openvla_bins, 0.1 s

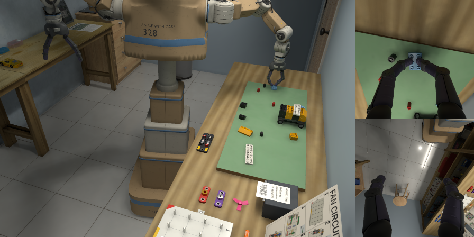R -470 -249 1222, 0 82 57, 99 6 -9, 126, tips 0 -74 146, 0 74 147. L 577 -207 1790, 0 82 57, 99 7 -10, 6, tips 0 11 146, 0 -12 148. Base. Camera 892, 0 -82 -57

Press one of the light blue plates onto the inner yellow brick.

128 128 128 128 128 128 255 128 128 128 128 128 128 128 119 118 128 128 128 0 128 128 128 128 128 128 128 128 128
